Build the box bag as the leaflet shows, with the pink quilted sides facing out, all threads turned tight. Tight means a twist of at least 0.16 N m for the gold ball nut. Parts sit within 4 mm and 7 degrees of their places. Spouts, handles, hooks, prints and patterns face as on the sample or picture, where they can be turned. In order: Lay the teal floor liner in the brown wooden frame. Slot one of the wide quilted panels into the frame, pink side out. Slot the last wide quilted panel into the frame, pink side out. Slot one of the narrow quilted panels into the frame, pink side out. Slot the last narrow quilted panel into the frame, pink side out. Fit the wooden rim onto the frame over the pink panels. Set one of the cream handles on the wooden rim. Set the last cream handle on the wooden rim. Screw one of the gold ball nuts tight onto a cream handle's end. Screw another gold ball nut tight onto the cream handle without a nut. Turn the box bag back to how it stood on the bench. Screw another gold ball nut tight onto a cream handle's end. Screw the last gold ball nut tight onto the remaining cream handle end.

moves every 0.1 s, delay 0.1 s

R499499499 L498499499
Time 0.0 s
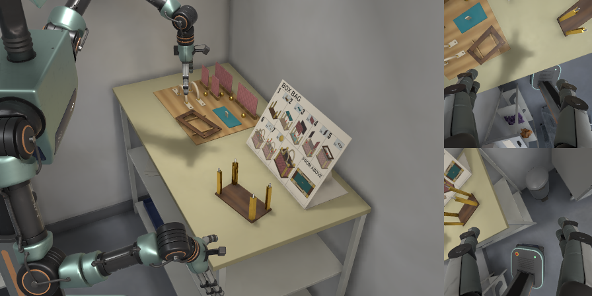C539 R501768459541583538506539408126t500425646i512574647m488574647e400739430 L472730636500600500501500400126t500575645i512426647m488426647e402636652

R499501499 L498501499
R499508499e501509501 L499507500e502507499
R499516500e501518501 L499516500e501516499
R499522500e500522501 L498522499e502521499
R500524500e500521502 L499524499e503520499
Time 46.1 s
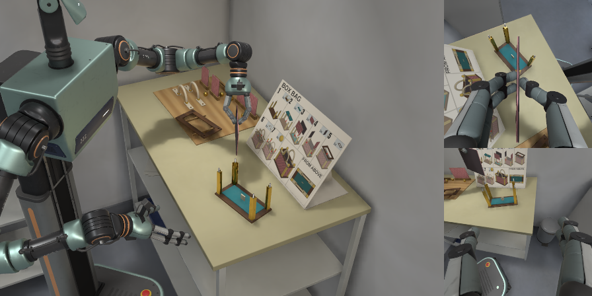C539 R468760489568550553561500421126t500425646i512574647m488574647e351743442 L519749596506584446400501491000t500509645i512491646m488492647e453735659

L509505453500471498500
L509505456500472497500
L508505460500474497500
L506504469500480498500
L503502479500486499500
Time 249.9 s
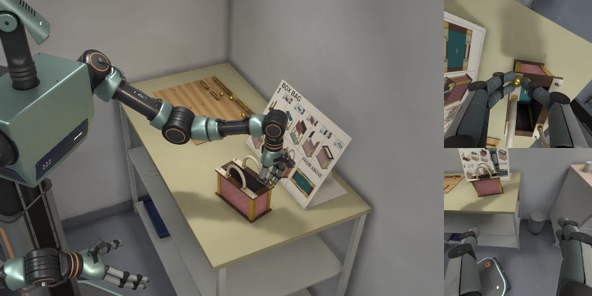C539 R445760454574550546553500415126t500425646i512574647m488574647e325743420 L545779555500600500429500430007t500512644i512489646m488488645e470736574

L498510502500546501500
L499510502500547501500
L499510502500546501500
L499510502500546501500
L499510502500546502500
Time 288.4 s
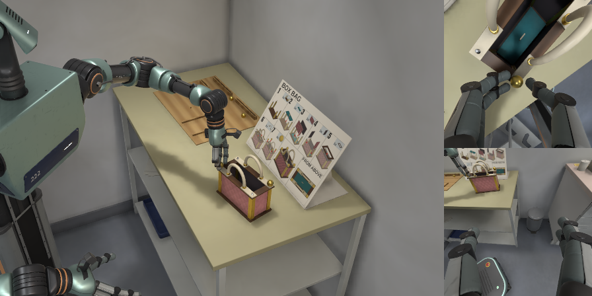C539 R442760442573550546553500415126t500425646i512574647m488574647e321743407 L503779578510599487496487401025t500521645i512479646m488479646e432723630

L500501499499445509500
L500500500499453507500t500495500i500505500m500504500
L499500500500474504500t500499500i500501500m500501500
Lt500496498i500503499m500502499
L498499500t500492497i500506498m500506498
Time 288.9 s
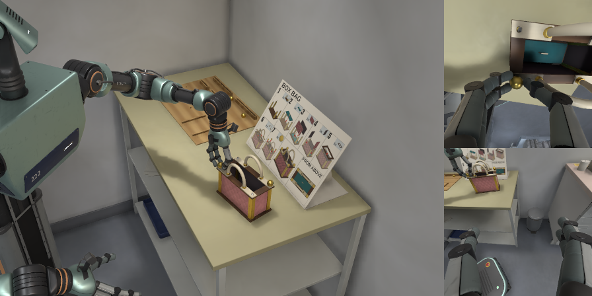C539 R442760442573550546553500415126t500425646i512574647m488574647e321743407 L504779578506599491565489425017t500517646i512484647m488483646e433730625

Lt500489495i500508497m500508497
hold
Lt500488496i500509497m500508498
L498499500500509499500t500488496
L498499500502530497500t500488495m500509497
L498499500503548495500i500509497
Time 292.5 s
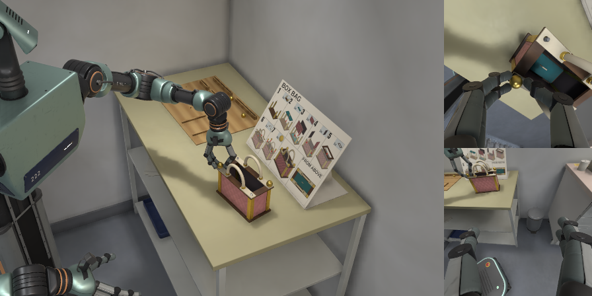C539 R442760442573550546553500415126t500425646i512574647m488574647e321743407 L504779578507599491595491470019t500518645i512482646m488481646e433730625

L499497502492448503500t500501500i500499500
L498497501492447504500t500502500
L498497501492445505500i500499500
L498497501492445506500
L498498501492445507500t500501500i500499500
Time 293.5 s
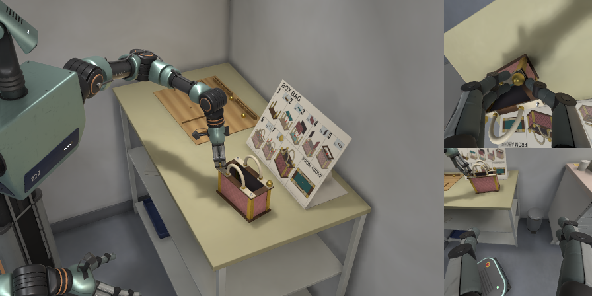C539 R442760442573550546553500415126t500425646i512574647m488574647e321743407 L503778579512598485486517598025t500521645i512479646m488479646e432714634

L498499499493446509500
L498499500493445508500
L498500500494444508500
L498500499494445509500
L499500499493446508500
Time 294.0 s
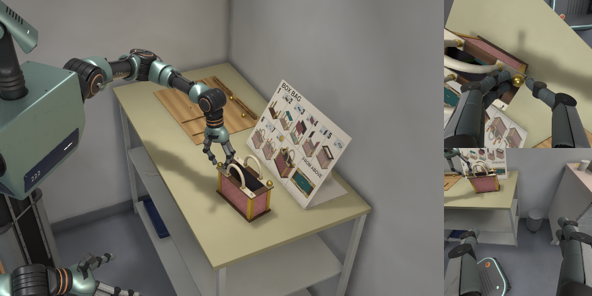C539 R442760442573550546553500415126t500425646i512574647m488574647e321743407 L503778578511598485408516535025t500521645i512479646m488479646e432714634

L499500499494445508500
L499501499495443509500
L499501498495444509500
L500501499497444509500
L500500499498445509500t500496500i500505500m500504500
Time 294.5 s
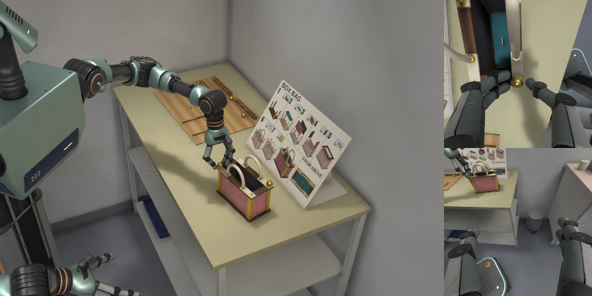C539 R442760442573550546553500415126t500425646i512574647m488574647e321743407 L503779578510599487428498431025t500521645i512479646m488479646e432722630

L500500499499445509500
L500500499499450508500i500505500
L500500499500469504500t500497500i500503500m500504500
Lt500499500m500501500
L498499500t500494498i500505498m500505498
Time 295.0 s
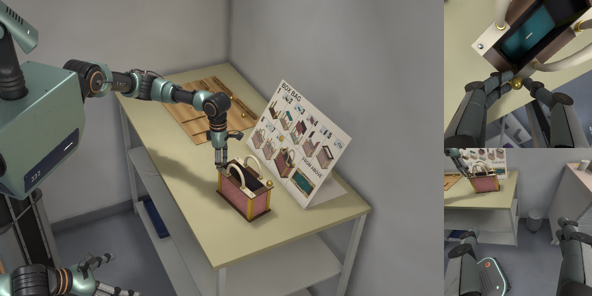C539 R442760442573550546553500415126t500425646i512574647m488574647e321743407 L504779577506599492488493401016t500517645i512485647m488482647e433730625

L498499500500500500500t500490496i500507497m500508497
Lt500495498i500503498m500504498
Lt500495498i500504499m500505499
Lt500493497i500505498m500506498
Lt500492497i500506498m500507498
Lt500490496i500508497m500509497
L498498500
Lt500490496m500509497
Lt500489496i500508497
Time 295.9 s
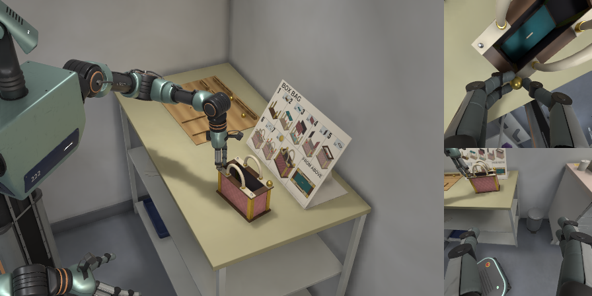C539 R442760442573550546553500415126t500425646i512574647m488574647e321743407 L503779577506599492488493401012t500515644i512487645m488484646e433730625

Lm500509497
Li500509497m500510497
L499498501501514499500t500488495
L498498501502537497500
L498499500503551495500
L498499500503555495500
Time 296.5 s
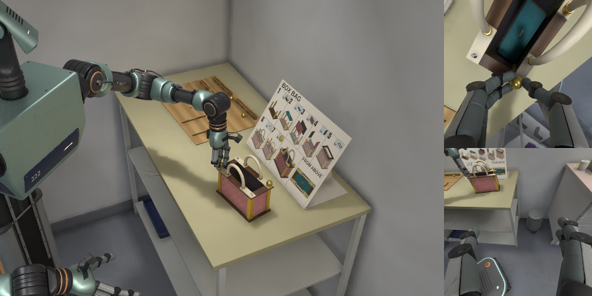C539 R442760442573550546553500415126t500425646i512574647m488574647e321743407 L503779577506599492446496416011t500514644i512487646m488484646e433730625

L498498501503556495500
L499499501504556495500t500489496
L499499500504557495500t500490496i500509496m500508497
L499498500503557495500t500491497m500507498
L499498500503557495500t500492497i500509497m500506498
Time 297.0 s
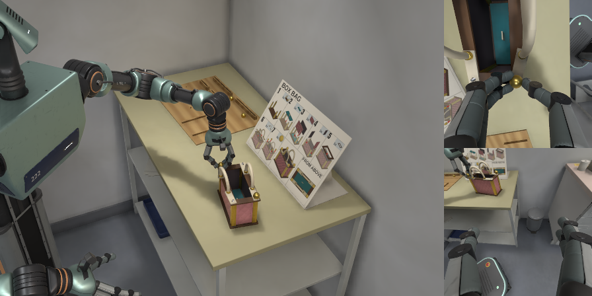C539 R442760442573550546553500415126t500425646i512574647m488574647e321743407 L503780578506600492400506492011t500514644i512485647m488485646e433729626

L499499501503557495500t500495498i500507498m500505498
L499499501503557495500t500497499i500505498m500504498
L499499501503556495500i500507497
L500499501504556495500t500496499m500505498
L500499500504557495500t500495498i500508497m500506498
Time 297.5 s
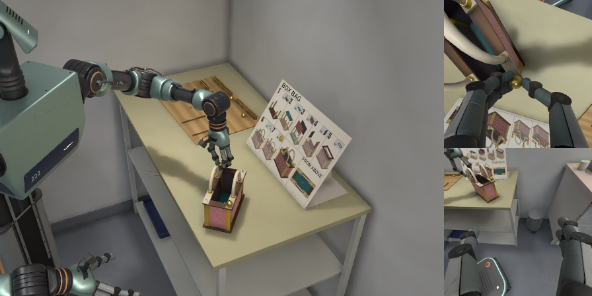C539 R442760443573550546553500415126t500425646i512574647m488574647e321743407 L503780578506599491444511582012t500514644i512486646m488484647e433728626

L500499500504556495500t500494498
L499499500503556495500
L499499500503557495500
L499499499504557495500
L500499499504556495500
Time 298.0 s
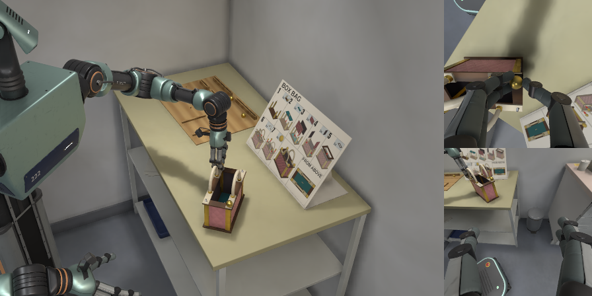C539 R442760442573550546553500415126t500425646i512574647m488574647e321743407 L504780578506599492552504585012t500514645i512486646m488485647e433729626

L499499499503557495500
L499499499503557495500
L499499499504556495500t500494498i500506498m500505498
L499499499504555495500t500497499i500503499m500502499
L499499499503557495500t500500499i500499500m500499500
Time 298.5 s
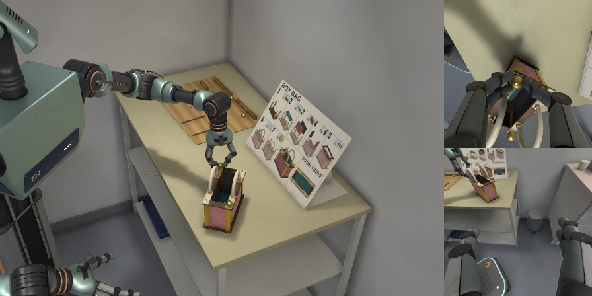C539 R442760442573550546553500415126t500425646i512574647m488574647e321743407 L504779578506599492599494509012t500515645i512487646m488485646e433730625

L499499500502541496500t500501500i500498500m500498500
L499499500501519498500t500502500i500497500m500497500
L499498501499492500500t500504500i500496500m500496500
L499497501495467502500m500496500
L498497502493452503500
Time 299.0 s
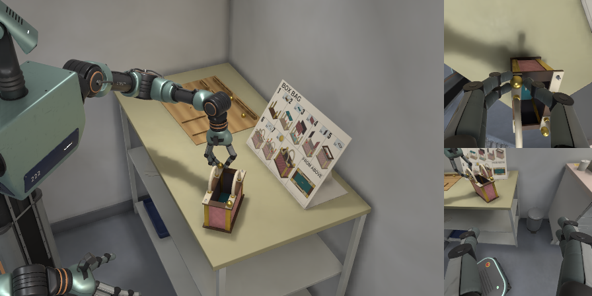C539 R442760442573550546553500415126t500425646i512574647m488574647e321743407 L504779578507599490598491484020t500519645i512482646m488481647e433728627

L498497502492448503500i500498500
L498498501492448504500t500501500
L498497501492448505500i500498500
L499497501493447506500i500499501
L499497501493447507500t500501501i500499501
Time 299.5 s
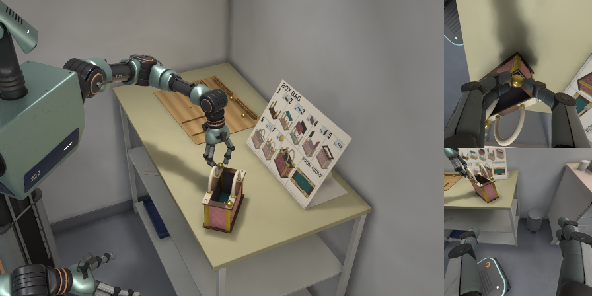C539 R442760443573550546553500415126t500425646i512574647m488574647e321743407 L504778578511598485570502571024t500521645i512480646m488480647e432717633

L498498500493447508500
L498497500494448508500t500501500
L498498500494449508500
L498498500494447508500
L498499500494448508500
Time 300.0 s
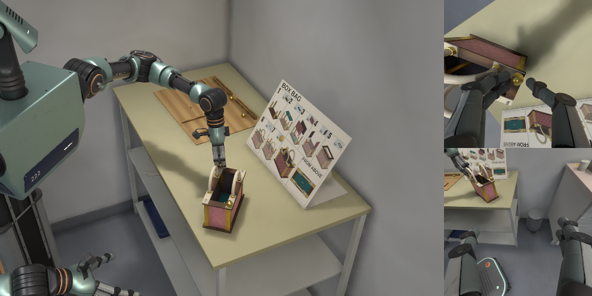C539 R442760442573550546553500415126t500425646i512574647m488574647e321743407 L503778578511598485490516598025t500522645i512479647m488480647e432715634

L498499500494448508500
L498499500494448508500
L498499499494449507500
L498499499495448508500
L498499499496447509500
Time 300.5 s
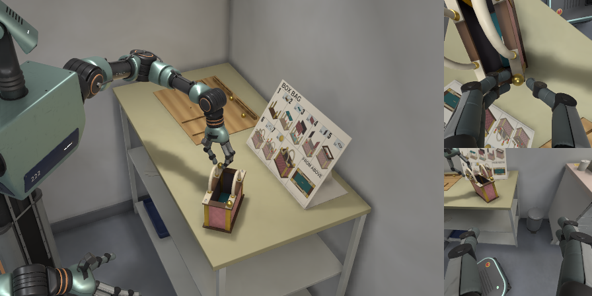C539 R442760442573550546553500415126t500425646i512574647m488574647e321743407 L503778578511598486408516536025t500522645i512479647m488480647e432716633

L499499499497448509500
L500499499498448508500
L500498498499447508500
L499498498499447508500
L499499498500447507500
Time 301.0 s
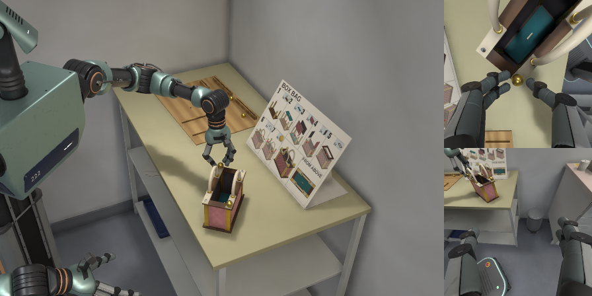C539 R442760442573550546553500415126t500425646i512574647m488574647e321743407 L503777577507599490413502451025t500522645i512479647m488480647e433725628

L500500499501448506500
L500500499501448506500
L500500500501448505500
L500501500502448504500
L500501499503447504500
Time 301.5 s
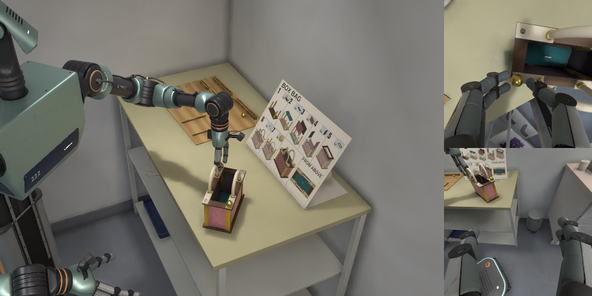C539 R442760442573550546553500415126t500425646i512574647m488574647e321743407 L504778577502600497491497400025t500522645i512479647m488480647e435734621

L500500499502461503500
L499499500501481501500
hold
Li500501500m500501500
Lt500496500i500505500m500505500
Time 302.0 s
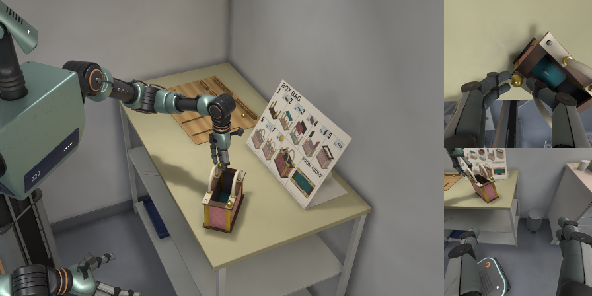C539 R442760442573550546553500415126t500425646i512574647m488574647e321743407 L504778577500600500536500407025t500522645i512479647m488480647e437738616

hold
Lt500496500i500506500m500505500
Lt500496500i500506500m500505500
Lt500496500i500506500m500505500
Lt500496501i500501500m500501500
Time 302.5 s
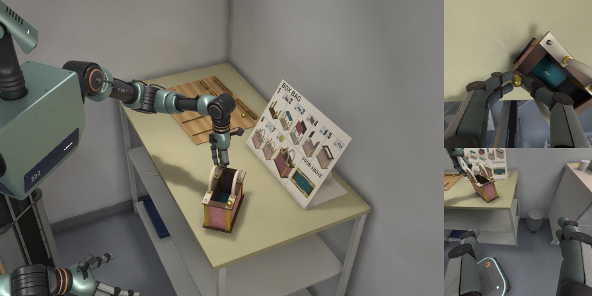C539 R442760442573550546553500415126t500425646i512574647m488574647e321743407 L504778577500600500536500407013t500516645i512486647m488486647e437738616

Lt500499500i500502499m500502499
Lt500487494i500512495m500511495
Lt500476487i500521490m500520491
Lt500471482i500526487m500524488
hold
Lt500472483m500523489
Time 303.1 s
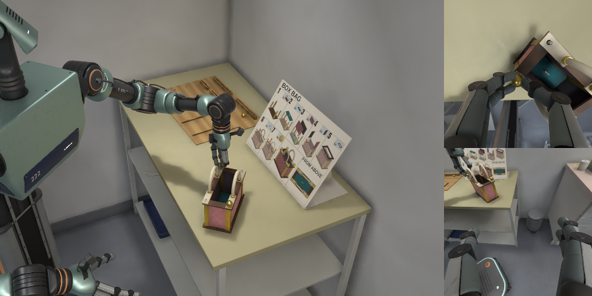C539 R442760442573550546553500415126t500425646i512574647m488574647e321743407 L504778577500600500536500407007t500513644i512489646m488489646e437738616

L499501500
L499504500t500473484
L499507500
L499509500
L499510500500512500500
L499510500500530501500
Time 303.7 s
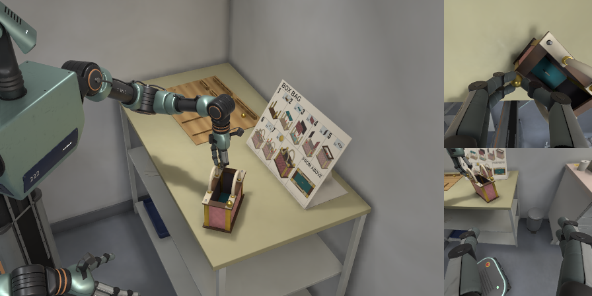C539 R441760442573550546553500415126t500425646i512574647m488574647e321743408 L504779577501600500534500406007t500513644i512489646m488489646e436739615

L499510501499541501500
L498510501499544501500
L498510501500545501500
L498510501500546501500
L499510501499546501500
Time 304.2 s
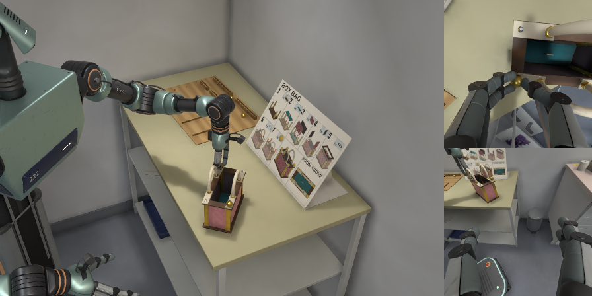C539 R441760442573550546553500415126t500425646i512574647m488574647e321743408 L503779577501600501468501405006t500512643i512489646m488489646e436739615

L499510501499546501500
L499510502499546501500
L499510502500546501500
L499510501500533501500
L499510501500516501500
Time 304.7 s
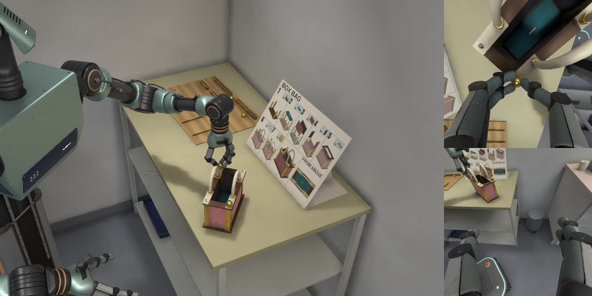C539 R441760442573550546553500415126t500425646i512574647m488574647e321743408 L503779577501600500408501461006t500512643i512489646m488489646e436738616

hold
hold
L499508501t500480490i500517492m500517492
L499506501t500494497i500505498m500505498
Lt500501500i500499500m500499500
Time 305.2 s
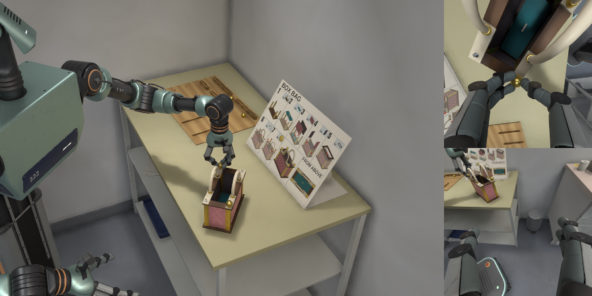C539 R441760442573550546553500415126t500425646i512574647m488574647e321743408 L503779577501600500403501475008t500513643i512488646m488488646e436738617

L500506501t500502500i500498500m500498500
L499505501t500503500i500497500m500497500
Lt500504500i500495500m500495500
Lt500508501i500490501m500491501
Lt500510502i500490501m500490501
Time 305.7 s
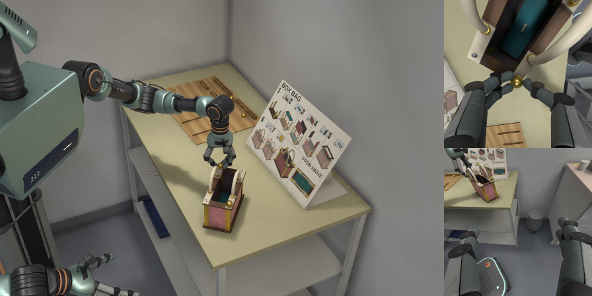C539 R442760442573550546553500415126t500425646i512574647m488574647e321743407 L503780577500600500403501474017t500518643i512484646m488484645e436739616

Lt500505502i500494501m500494501
Lt500501501i500499500m500499501
hold
hold
Li500501500
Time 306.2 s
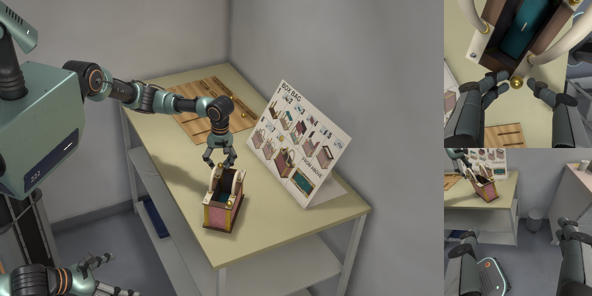C539 R442760442573550546553500415126t500425646i512574647m488574647e321743407 L503780578500600500403500474028t500523645i512478647m488478647e435739616

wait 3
L499496500
L499492500
L499485499
L499482499
L499484499
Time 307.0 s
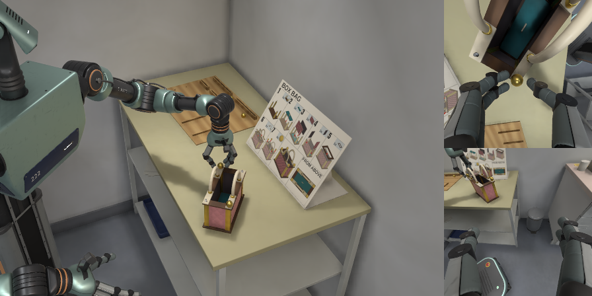C539 R442760442573550546553500415126t500425646i512574647m488574647e321743407 L503777577500600500403500475028t500523645i512478647m488478647e436737617

L499489500
L499494500
hold
hold
hold
hold
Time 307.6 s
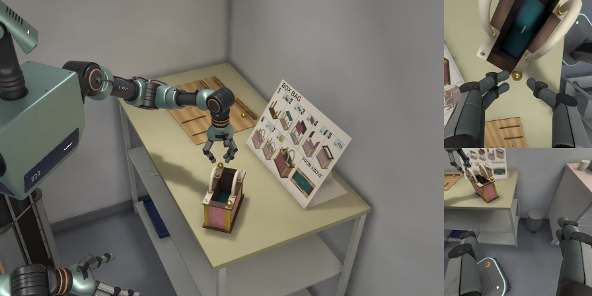C539 R442760442573550546553500415126t500425646i512574647m488574647e321743407 L503772577500600500403500474028t500523645i512478647m488478647e438735618

L499499500500497500500t500498499i500502499m500503499
L499500501500492500500t500495499i500504499m500505499
L499500501500485500500t500498500i500501500m500502500
L498501501499479500500t500496499i500503499m500503499
L499501501499472500500t500502501i500499501m500498501
L499500501500467500500
